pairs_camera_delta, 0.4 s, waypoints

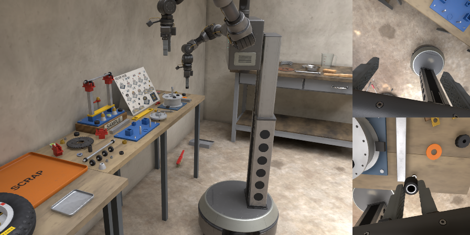R 88 -263 2558, 0 94 35, 12 -35 93, 24. L -45 -330 1577, 0 94 35, 10 -35 93, 110. Base. Camera 785, 0 -94 -35

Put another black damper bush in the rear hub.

R: position x=-113 y=+21 z=-69 rotation rx=+0.0 ry=+0.0 rz=-0.1 grip=-24 | L: position x=+0 y=+0 z=+0 rotation rx=+0.0 ry=+0.0 rz=-0.1 | base forward=+0 left=+0 turn_left=+0.0
